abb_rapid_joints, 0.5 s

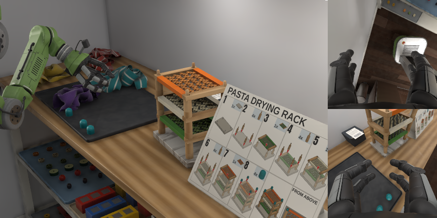R joints -15 -38 78 88 72 137 -86, 440 -307 186, 29 -75 -60, -93 -36 0, 40, tips 18 -31 146, 18 25 146, -18 25 146, -18 -26 145. L joints 55 -52 92 77 106 163 141, 246 437 68, 0 0 -100, 0 -100 0, 126, tips 18 74 147, 18 -74 147, -18 -74 147, -18 74 147. Torso joints 691. Base. Camera -744 -1438 803, 73 55 -41, 58 -81 -5
T_ROB_R: MoveAbsJ [-15.2,-38.0,77.6,88.0,72.1,136.6,-85.7], vmax, fine, tool0;
T_ROB_R: g_MoveTo 40.4;
T_ROB_R: Set_thumb [18.5,-31.3,146.1];
T_ROB_R: Set_index [18.4,25.1,145.7];
T_ROB_R: Set_middle [-18.4,24.8,145.6];
T_ROB_R: Set_ring [-18.4,-25.5,145.3];
T_ROB_L: MoveAbsJ [55.3,-51.8,92.3,77.3,106.3,163.3,141.0], vmax, fine, tool0;
T_ROB_L: g_MoveTo 126.1;
T_ROB_L: Set_thumb [18.4,74.0,146.6];
T_ROB_L: Set_index [18.4,-74.1,146.5];
T_ROB_L: Set_middle [-18.4,-74.1,146.5];
T_ROB_L: Set_ring [-18.4,74.1,146.5];
Set_torso [691.5];
Set_base [0.0,0.0,0.0];

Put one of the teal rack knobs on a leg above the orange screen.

T_ROB_R: MoveAbsJ [-29.3,-43.0,67.8,94.7,75.0,131.6,-74.4], vmax, fine, tool0;
T_ROB_R: g_MoveTo 44.1;
T_ROB_R: Set_thumb [18.5,-30.4,146.0];
T_ROB_R: Set_index [18.4,29.5,146.6];
T_ROB_R: Set_middle [-18.4,30.2,146.5];
T_ROB_R: Set_ring [-18.4,-30.0,146.3];
T_ROB_L: MoveAbsJ [55.4,-51.8,92.3,77.4,106.3,163.3,141.0], vmax, fine, tool0;
Set_base [-0.2,-0.1,0.0];
